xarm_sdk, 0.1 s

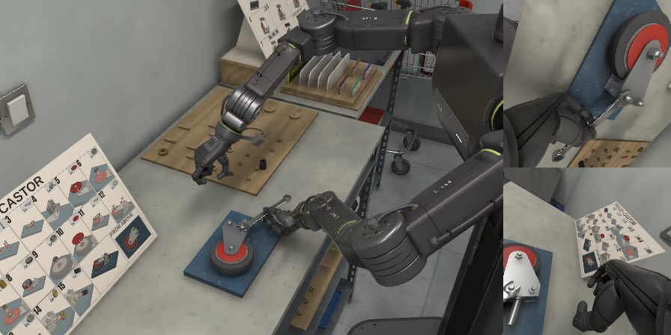R 625 -82 141, 0 0 -100, 90 43 0, 15, tips 14 20 91, 14 59 91, 5 36 62, -9 34 56, -18 33 50. L 495 -55 63, 66 -75 -5, 3 -3 100, 0, tips 13 -34 104, 20 -47 105, 5 -47 104, -8 -36 47, -18 -35 43. Base. Camera 580 904 938, -4 -79 -61, -100 5 0
right.set_servo_cartesian([625.4, -82.5, 141.2, 179.9, 0.0, 115.5])
right.set_gripper_position(158)
right.move_thumb(14.2, 19.9, 90.7)
right.move_index(14.0, 58.7, 91.5)
right.move_middle(5.1, 36.2, 62.0)
right.move_ring(-8.8, 33.5, 55.5)
right.move_little(-18.1, 32.6, 49.9)
left.set_servo_cartesian([495.3, -55.0, 62.9, 92.7, 0.2, 41.2])
left.set_gripper_position(5)
left.move_thumb(12.5, -33.9, 103.9)
left.move_index(20.1, -46.8, 105.2)
left.move_middle(4.9, -47.1, 104.5)
left.move_ring(-8.2, -36.3, 46.9)
left.move_little(-18.5, -35.3, 42.5)
base.move(0.0, 0.0, 0.0)

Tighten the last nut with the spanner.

right.set_servo_cartesian([625.4, -82.1, 141.2, 179.9, 0.0, 115.5])
right.set_gripper_position(159)
right.move_thumb(13.4, 20.1, 90.5)
right.move_index(14.0, 58.9, 91.5)
right.move_middle(5.2, 36.2, 62.1)
right.move_ring(-8.8, 33.6, 55.5)
right.move_little(-17.9, 32.6, 50.0)
left.set_servo_cartesian([498.5, -57.3, 62.8, 89.9, -0.1, 38.5])
left.set_gripper_position(1)
left.move_thumb(12.5, -33.8, 104.0)
left.move_ring(-8.3, -36.0, 46.8)
left.move_little(-18.1, -34.9, 43.0)
base.move(-0.1, 0.1, 0.0)
